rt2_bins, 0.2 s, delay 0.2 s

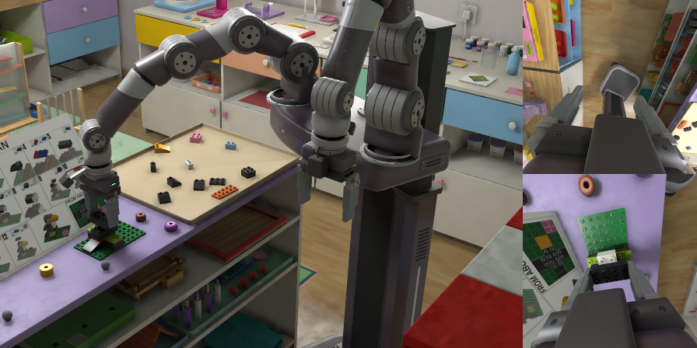R 556 -286 840, 0 0 -100, -36 93 0, 62. L 302 281 1075, 0 0 -100, 30 -95 0, 94. Base. Camera 1082 1265 1777, -48 -75 -45, -85 53 1

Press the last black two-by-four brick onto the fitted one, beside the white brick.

0 128 128 127 128 128 128 116 128 128 128 128 128 128 0 128 128 128
